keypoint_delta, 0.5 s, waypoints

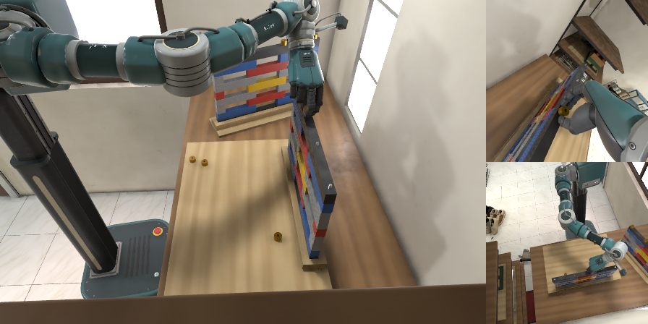R 151 444 651, -1 100 -1, 15 -1 -99, 20, tips 15 30 124, 24 65 125, 6 65 125, -10 41 57, -22 40 52. Base. Camera 743, -1 70 72, 100 2 0

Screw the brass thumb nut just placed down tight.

R500500496468500487533501521t500499500i500501500m500500500r500499506l501500504 B500500500
